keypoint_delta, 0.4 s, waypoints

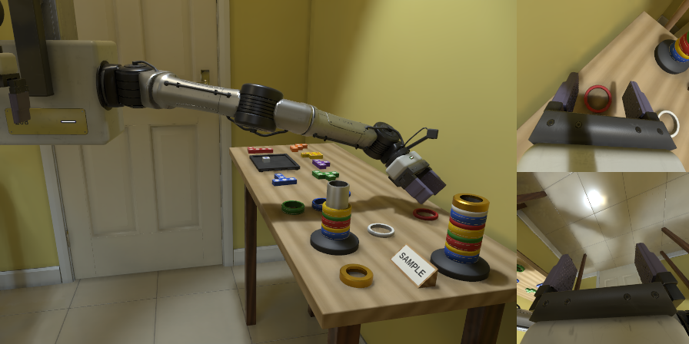R -468 120 690, 0 100 0, -100 0 -3, 94. L 412 329 882, 59 57 -57, -69 0 -72, 72. Base. Camera 394, 0 31 95, 100 -1 0

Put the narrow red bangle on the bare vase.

R500500500 L500543501514500515485500484
